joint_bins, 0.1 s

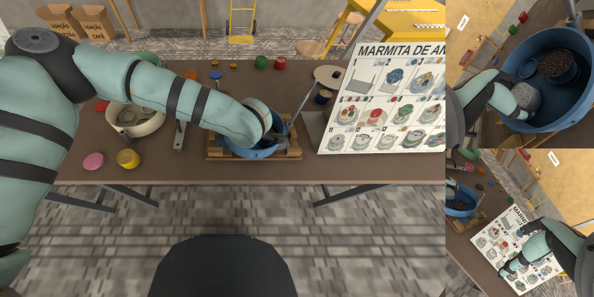R joints 71 140 -34 111 155 -78 23, 400 -411 337, -1 0 -100, 99 17 -1, 81, tips 13 -10 103, 18 89 104, 3 90 105. L joints 114 29 -92 108 88 -98 140, 497 -58 47, 0 0 -100, -100 -1 0, 47, tips 11 -8 104, 18 -68 105, 4 -67 105. Torso joints 130. Base. Head 0 43. Camera 220 -2 437, 51 0 -86, 0 -100 0

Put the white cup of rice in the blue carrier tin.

128 128 128 128 128 128 128 255 128 128 128 128 128 128 128 128 128 128 128 128 128 128 128 128 162 127 137 128 128 121 128 128 123 129 128 128 128 128 128 128
